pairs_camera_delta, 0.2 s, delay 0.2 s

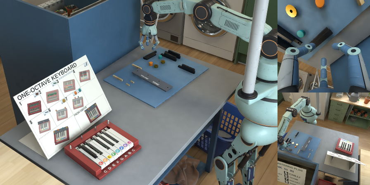R 56 -278 2210, -4 80 61, -90 -30 33, 51, tips 0 -34 147, 29 17 146, -29 17 147. Base. Camera 1140, 1 -81 -59

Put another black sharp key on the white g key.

position x=+5 y=+3 z=-5 rotation rx=+2.7 ry=-25.8 rz=-18.9 grip=+1 thumb thumb_x=+0 thumb_y=+0 thumb_z=+0 index index_x=+0 index_y=+0 index_z=+0 middle middle_x=+0 middle_y=+0 middle_z=+0 | base forward=+0 left=+0 turn_left=+0.0
